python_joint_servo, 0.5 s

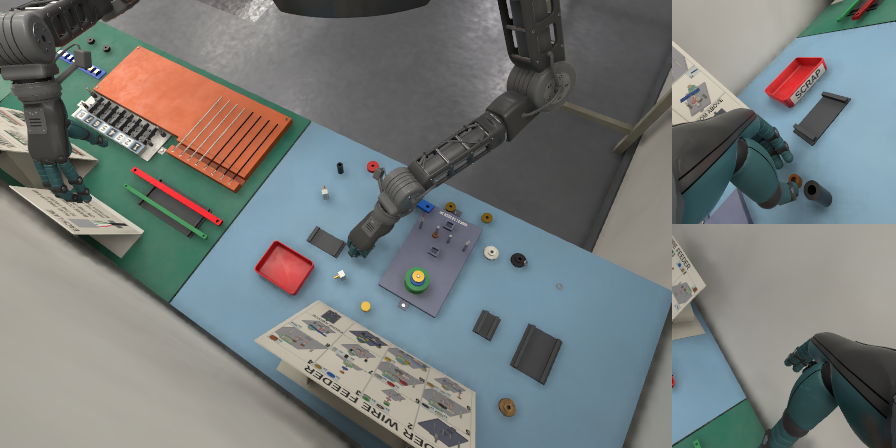R joints -30 59 47 129 66 -80 14, 405 -467 411, 0 0 -100, 100 0 0, 96, tips 15 -12 123, 21 106 124, 4 106 125, -13 107 122. L joints 17 30 -62 96 23 -43 11, 398 23 33, 0 1 -100, -65 76 0, 24, tips 15 -27 124, 23 -67 126, 6 -67 125, -10 -40 66. Torso joints 525. Base. Camera 751 64 974, -40 -12 -91, -6 99 -10
right.servo_j([-0.530, 1.032, 0.822, 2.244, 1.158, -1.390, 0.247])
right.gripper.move(0.096)
right.move_thumb(0.015, -0.012, 0.123)
right.move_index(0.021, 0.106, 0.124)
right.move_middle(0.004, 0.106, 0.125)
right.move_ring(-0.013, 0.107, 0.122)
left.servo_j([0.302, 0.522, -1.091, 1.683, 0.394, -0.744, 0.190])
left.gripper.move(0.024)
left.move_thumb(0.015, -0.027, 0.124)
left.move_index(0.023, -0.067, 0.126)
left.move_middle(0.006, -0.067, 0.125)
left.move_ring(-0.010, -0.040, 0.066)
torso.move(0.525)
base.move(0.000, 0.000, 0.000)

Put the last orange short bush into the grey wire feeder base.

left.servo_j([0.299, 0.520, -1.092, 1.665, 0.393, -0.728, 0.184])
left.move_middle(0.006, -0.066, 0.125)
left.move_ring(-0.010, -0.041, 0.066)
